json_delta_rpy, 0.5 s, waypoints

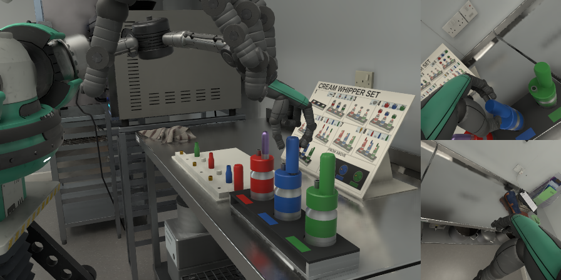R 339 -403 398, -1 0 -100, 98 -19 -1, 96, tips 15 -12 123, 21 106 124, 4 106 125, -13 107 122, -28 104 102. L 559 106 210, -1 -2 -100, -98 -20 1, 32, tips 15 -23 124, 23 -70 126, 7 -70 125, -10 -40 66, -21 -39 59. Base. Camera 351 -692 426, 5 97 -25, 100 -6 -3

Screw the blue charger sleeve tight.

{"right": {"position": {"x": 1.0, "y": 0.0, "z": -0.8}}, "left": {"position": {"x": 1.9, "y": -2.1, "z": 0.0}, "rotation": {"roll": 0.5, "pitch": 0.3, "yaw": 53.1}, "grip": 0.34, "thumb": {"thumb_x": 0.0, "thumb_y": 0.6, "thumb_z": 0.0}, "index": {"index_x": 0.0, "index_y": -0.1, "index_z": 0.0}, "middle": {"middle_x": 0.2, "middle_y": -0.5, "middle_z": 0.0}, "ring": {"ring_x": 0.0, "ring_y": 0.1, "ring_z": -0.1}, "little": {"little_x": -0.1, "little_y": 0.0, "little_z": 0.8}}, "base": {"forward": 0.0, "left": -0.1, "turn_left": 0.0}}
